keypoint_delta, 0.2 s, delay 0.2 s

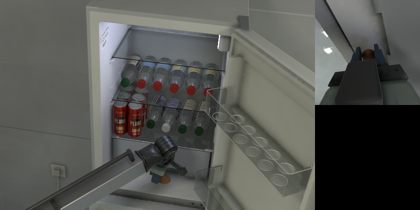R 57 1145 1281, -9 93 36, 34 -31 89, 39. Camera 2223, 3 54 84, 100 -5 0

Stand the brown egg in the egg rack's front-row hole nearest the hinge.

R493408433525496525557494493
